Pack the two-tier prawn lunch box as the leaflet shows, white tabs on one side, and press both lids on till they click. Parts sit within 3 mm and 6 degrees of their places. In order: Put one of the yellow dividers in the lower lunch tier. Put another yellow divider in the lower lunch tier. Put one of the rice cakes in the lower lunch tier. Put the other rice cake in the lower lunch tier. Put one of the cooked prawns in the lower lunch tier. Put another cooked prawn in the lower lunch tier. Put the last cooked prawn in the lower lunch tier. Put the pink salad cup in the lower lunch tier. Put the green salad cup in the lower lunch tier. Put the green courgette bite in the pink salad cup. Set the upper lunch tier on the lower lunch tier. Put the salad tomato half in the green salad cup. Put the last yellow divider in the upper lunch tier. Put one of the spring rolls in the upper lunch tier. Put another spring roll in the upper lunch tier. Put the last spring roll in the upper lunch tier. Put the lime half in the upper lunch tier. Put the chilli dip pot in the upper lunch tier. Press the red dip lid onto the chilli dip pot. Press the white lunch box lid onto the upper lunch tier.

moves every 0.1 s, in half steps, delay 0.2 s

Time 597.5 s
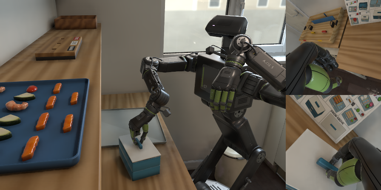C523 R498658473498600499409498459002t516535624i516559625m507545563r490543556l478542550e510596560 L566595437500600500562500578018t515470625i521437625m505437625r488437622l473434609e637586422

hold
R501502504
R501502504500502500500
hold
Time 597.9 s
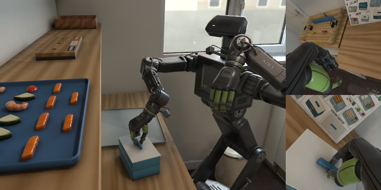C523 R498659473498600499409498459002t516535624i516558625m507545563r490543556l478542550e510596560 L566594437500600500562500578018t515470625i521437625m505437625r488437622l473434609e637586422

R501500501500500500500
hold
hold
R501506504t502519493i503481492
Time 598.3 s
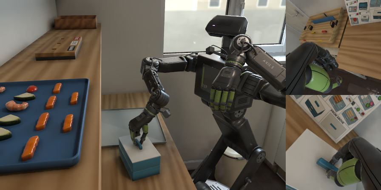C523 R498659473498600499409498459002t515535624i516558625m507545563r490543556l478542550e510596559 L566594437500600500562500578018t515470625i521437625m505437625r488437622l473434609e637587422

R501512504t502525490i504475488
R501516504t502526489i504474487
R504520504
R504524504
R504528504t503525489
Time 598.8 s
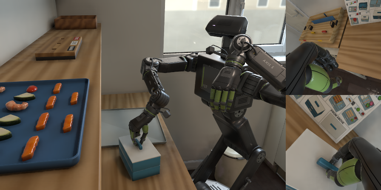C523 R498659473498600499409497460001t515535624i517558625m507545563r490543556l478542550e510597559 L566594437500600500562500578018t515470625i521437625m505437625r488437622l473434609e637587422

R504534504t503526489i504475488
R504536504
hold
hold
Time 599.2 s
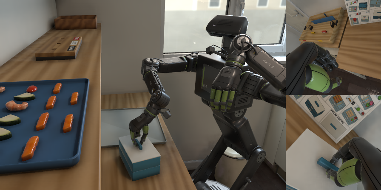C523 R498660473497600498409497460000t515536623i516558625m507545563r490543556l478542550e510598559 L566594437500600500562500578018t515470625i521437625m505437625r488437622l473434609e637587422

hold
R501526504
R501518504
R500510503
R499504504
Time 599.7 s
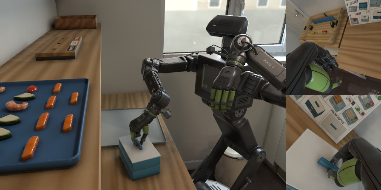C523 R498660473497600498409497460000t515536623i516559625m507545563r490543556l478542550e510598559 L566594437500600500562500578018t515470625i521437625m505437625r488437622l473434609e637587422

R499502504
hold
hold
R500502503
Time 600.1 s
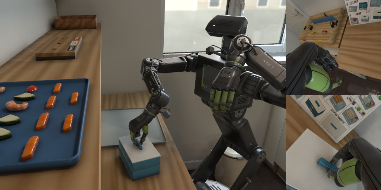C523 R498659473498600499409498459001t515536624i516558625m507545563r490543556l478542550e510597559 L566594437500600500562500578018t515470625i521437625m505437625r488437622l473434609e637587422

R500500503
hold
hold
Rt501514495i502487495
Rt501500500i500499500
Rt500498500i500502500
Rt500496500i500504500
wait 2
Rt500498500m500500502r500499502l500499501
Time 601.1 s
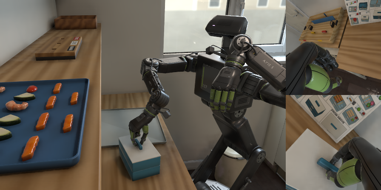C523 R498660473498600499409498459006t515532624i516562625m507545563r490543556l478542550e510597559 L566595437500600500562500578018t515470625i521437625m505437625r488437622l473434609e637587422

Rt500498500i499501500m500499507r500498506l501498505
Rm500500506r500499504l500498504
Rm500500503r500497504l501498506
Rt500499501i500501501m500498504r500498504
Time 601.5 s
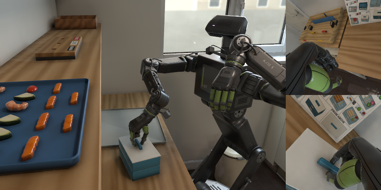C523 R498660473498600499409498459009t515530624i515564625m507544568r490541560l478540554e510597559 L566594437500600500562500578018t515470625i521437625m505437625r488437622l473434609e637586422

Rm500498504l501500504
Rl500500502
R501486504r500500502
R503464503m500501501
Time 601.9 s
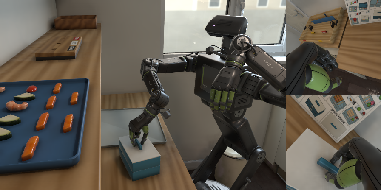C523 R498660473498600499409498459010t515529625i515565626m507542572r490539564l479539559e510597559 L566594437500600500562500578018t515470625i521437625m505437625r488437622l473434609e637586422

R516450507t501489500i500510500r500501501e503468500
R540450511t501480500i500519500m499501501r500501501
R561458515501500499500i500517499m499501501
R577468516i500510499m500501501
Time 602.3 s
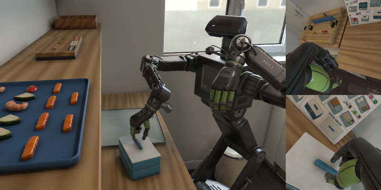C523 R502651474498600499409498459025t515519625i515575626m507543573r490540566l478539559e510592560 L566595437500600500562500578018t515470625i521437625m505437625r488437622l473434609e637587422

R577476516500500497500
R568480516e508482491
R547486512501500499500
R521492507
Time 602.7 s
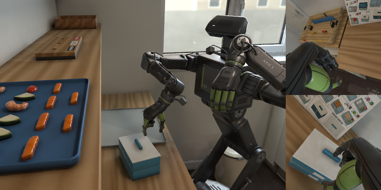C523 R517645477499600499409499459041t515509625i515585625m506544574r490540566l478539559e512587559 L566594437500600500562500578018t515470625i521437625m505437625r488437622l473434609e637587422

hold
hold
hold
hold
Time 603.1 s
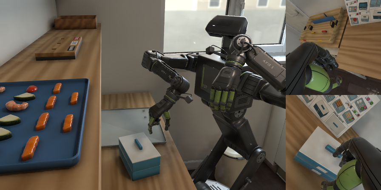C523 R520645477500600500409500459041t515509625i515585625m507544574r490540566l478539559e512586559 L566595437500600500562500578018t515470625i521437625m505437625r488437622l473434609e636587422

hold
hold
hold
hold
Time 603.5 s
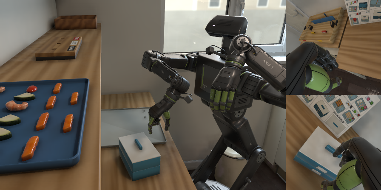C523 R520645477500600500409500459041t515509625i515585625m507544574r490540566l478539559e512587559 L566595437500600500562500578018t515470625i521437625m505437625r488437622l473434609e636587422

hold
hold
hold
hold
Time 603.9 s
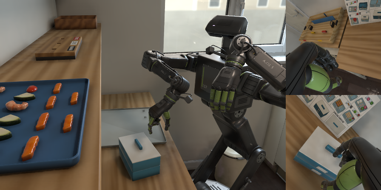C523 R520645477500600500409500459041t515509625i515585625m507544574r490540566l478539559e512587558 L566594437500600500562500578018t515470625i521437625m505437625r488437622l473434609e637587422

done
